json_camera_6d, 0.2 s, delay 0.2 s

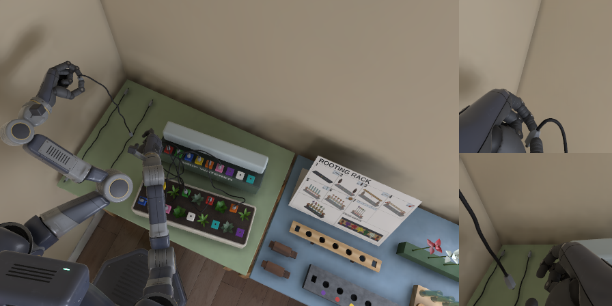R -351 -48 1349, -69 -12 71, 50 -79 35, 17, tips 17 24 106, 17 70 108, 7 43 74, -10 40 66, -21 39 59. L -422 -218 1006, 72 -27 64, 30 95 7, 2, tips 17 -35 106, 18 -58 107, 7 -45 62, -10 -43 56, -22 -42 51. Base. Camera 1477, 8 -35 -93
{"right": {"position": [-0.351, -0.048, 1.349], "rotation": [-0.525, -0.596, -0.608, 0.497, -0.794, 0.349], "gripper": 0.017, "thumb": [0.017, 0.024, 0.106], "index": [0.017, 0.070, 0.108], "middle": [0.007, 0.043, 0.074], "ring": [-0.010, 0.040, 0.066], "little": [-0.021, 0.039, 0.059]}, "left": {"position": [-0.422, -0.218, 1.006], "rotation": [0.632, -0.145, -0.761, 0.297, 0.953, 0.065], "gripper": 0.002, "thumb": [0.017, -0.035, 0.106], "index": [0.018, -0.058, 0.107], "middle": [0.007, -0.045, 0.062], "ring": [-0.010, -0.043, 0.056], "little": [-0.022, -0.042, 0.051]}, "base": [0.000, 0.000, 0.000]}

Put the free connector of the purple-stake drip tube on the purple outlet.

{"right": {"position": [-0.364, -0.056, 1.356], "rotation": [-0.524, -0.596, -0.609, 0.499, -0.794, 0.348], "gripper": 0.017, "thumb": [0.017, 0.024, 0.106], "index": [0.017, 0.070, 0.108], "middle": [0.007, 0.043, 0.074], "ring": [-0.010, 0.040, 0.066], "little": [-0.021, 0.039, 0.059]}, "left": {"position": [-0.422, -0.218, 1.006], "rotation": [0.632, -0.145, -0.762, 0.297, 0.953, 0.065], "gripper": 0.000, "thumb": [0.017, -0.042, 0.103], "index": [0.020, -0.050, 0.102], "middle": [0.007, -0.045, 0.062], "ring": [-0.011, -0.043, 0.055], "little": [-0.021, -0.042, 0.051]}, "base": [0.000, 0.000, 0.000]}
